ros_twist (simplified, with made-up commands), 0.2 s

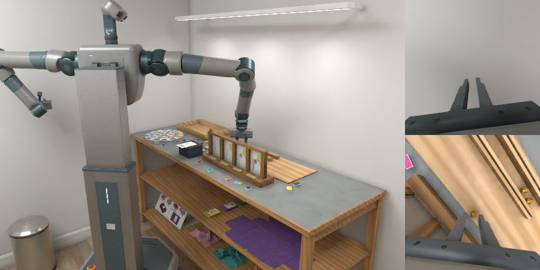R 300 -648 49, 0 0 -100, -2 -100 0, 36. L 361 651 359, 87 49 4, 50 -87 -1, 22. Base. Camera -1623 -721 774, 94 15 -30, 15 -99 -2

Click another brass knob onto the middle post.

right_twist: {linear: {x: 0.002, y: 0.000, z: -0.062}, angular: {x: 0.00, y: 0.00, z: 0.00}}
right_gripper: {position: 0.036}
left_twist: {linear: {x: 0.002, y: 0.000, z: -0.001}, angular: {x: 0.00, y: 0.00, z: 0.00}}
left_gripper: {position: 0.022}
cmd_vel: {linear: {x: 0.000, y: 0.000}, angular: {z: 0.00}}
